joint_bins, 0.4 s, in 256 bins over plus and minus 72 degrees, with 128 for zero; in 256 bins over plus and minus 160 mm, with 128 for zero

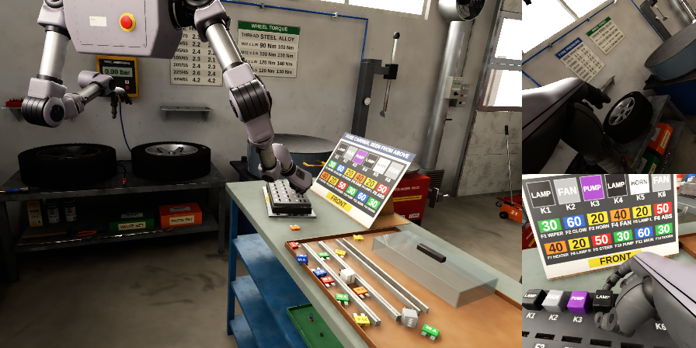R joints -38 32 79 -47 -26 169, 251 -549 75, 61 10 -79, 5 -99 -9, 20, tips 16 23 124, 23 71 125, 5 44 64, -12 43 57, -28 40 51. L joints -25 5 135 0 -45 -2, 408 288 310, 47 8 -88, -88 10 -46, 96, tips 15 12 123, 26 -105 124, 5 -106 125, -16 -106 122, -40 -102 103. Torso joints 714. Base. Camera -1007 -580 508, 95 14 -29, 16 -98 5

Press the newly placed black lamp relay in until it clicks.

121 133 140 138 121 123 56 128 130 129 128 127 128 128 128 132 128 127 132 128 127 131 128 128 128 128 128 128 255 128 128 128 128 128 128 128 128 128 128 128 128 128 128 128 128 128 128 128
